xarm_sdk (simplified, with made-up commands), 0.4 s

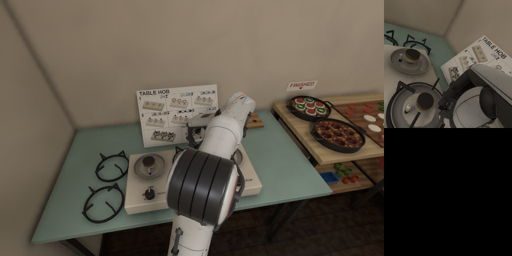R 569 -160 136, -3 11 -99, 72 69 5, 3, tips 22 52 176, 34 77 179, 10 76 178, -14 61 79, -31 59 72. Base. Camera 9 -21 762, 73 -15 -67, -21 -98 0
arm.set_servo_cartesian([569.3, -160.0, 136.0, 177.0, -5.8, 133.8])
arm.set_gripper_position(21)
arm.move_thumb(22.5, 51.9, 176.5)
arm.move_index(34.4, 76.9, 178.5)
arm.move_middle(10.4, 76.4, 177.7)
arm.move_ring(-14.1, 61.3, 79.2)
arm.move_little(-31.1, 59.5, 71.9)
base.move(0.0, 0.0, 0.0)

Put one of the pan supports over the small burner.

arm.set_servo_cartesian([569.2, -160.0, 135.3, 177.0, -6.0, 133.8])
arm.set_gripper_position(147)
arm.move_thumb(21.3, 42.9, 176.5)
arm.move_index(34.2, 88.7, 178.5)
arm.move_middle(9.5, 88.3, 177.7)
arm.move_ring(-14.1, 59.3, 84.2)
arm.move_little(-31.1, 57.5, 76.9)
base.move(0.1, -0.1, 0.0)
